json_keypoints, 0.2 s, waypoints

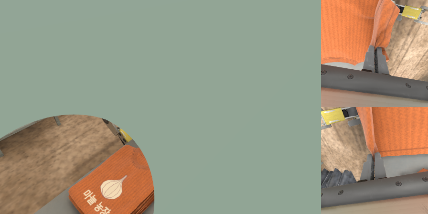R 363 -249 65, -29 0 -96, 96 0 -29, 4. L 387 231 158, -24 0 -97, -97 0 24, 4. Base. Camera 1041 -764 750, -58 60 -56, 75 66 -8
{"right": {"points": [398.3, -248.9, 179.7, 351.9, -248.6, 68.4, 375.0, -248.7, 61.3]}, "left": {"points": [415.5, 231.2, 274.4, 375.4, 231.3, 160.6, 398.5, 231.3, 155.0]}, "base": [0.0, 0.0, 0.000]}

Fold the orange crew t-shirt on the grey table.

{"right": {"points": [410.9, -249.2, 172.4, 358.0, -249.0, 64.1, 380.5, -249.1, 55.7]}, "left": {"points": [428.8, 235.6, 261.1, 393.1, 235.8, 145.9, 416.4, 235.8, 141.2]}}
